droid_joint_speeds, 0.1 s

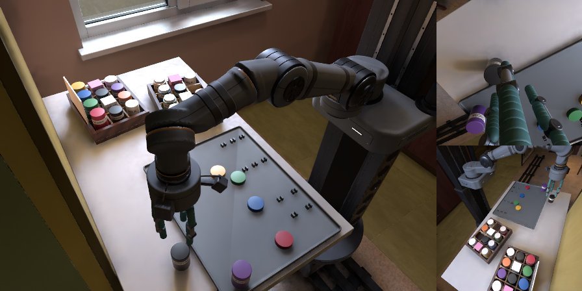R joints -22 18 58 44 -27 91 -38, 710 92 107, 2 0 -100, 25 -97 0, 55. Torso joints 719. Camera 853 464 779, -38 -58 -72, -84 53 2

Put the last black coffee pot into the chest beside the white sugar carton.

[-0.22, 0.17, 0.06, 0.15, 0.15, -0.39, 0.25, 0.57, 0.001]
